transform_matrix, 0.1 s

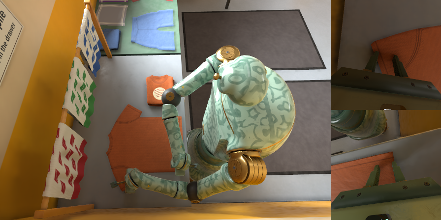R 290 186 821, -1 0 -100, -2 100 0, 35. L 564 264 819, 34 1 -94, 3 -100 0, 40. Base. Camera 353 328 1896, 1 -41 -91, -100 0 -1
right matrix: -1.000 -0.019 -0.005 0.290 -0.019 1.000 0.000 0.186 0.005 0.000 -1.000 0.821; gripper: 0.035
left matrix: 0.942 0.025 0.336 0.564 0.024 -1.000 0.007 0.264 0.336 0.001 -0.942 0.819; gripper: 0.040
base: 0.000 0.000 0.000

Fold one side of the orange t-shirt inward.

right matrix: -1.000 -0.018 -0.004 0.288 -0.018 1.000 0.001 0.186 0.004 0.001 -1.000 0.815
left matrix: 0.941 0.025 0.339 0.565 0.024 -1.000 0.006 0.263 0.339 0.002 -0.941 0.814
